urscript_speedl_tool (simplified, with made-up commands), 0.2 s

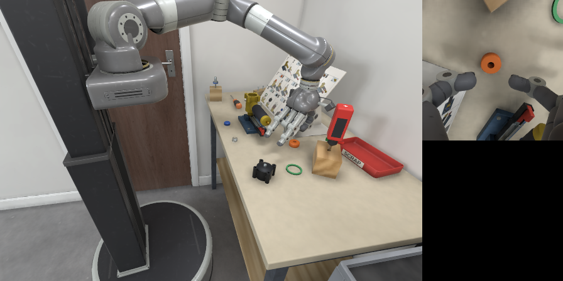R 321 414 688, -2 100 -1, -86 -2 -52, 44, tips 0 -35 158, 30 122 160, 0 33 160, -30 125 157. Base. Camera 1295, -1 54 84, 100 1 0

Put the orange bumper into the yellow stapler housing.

speedl(in_tool([0.003, -0.002, 0.102, 0.01, 0.03, 0.00]), a=5)
rq_move(181)
set_thumb([0.000, 0.000, 0.000])
set_index([0.000, 0.000, 0.000])
set_middle([0.000, 0.000, 0.000])
set_ring([0.000, 0.000, 0.000])
set_base([0.000, 0.000, 0.00])
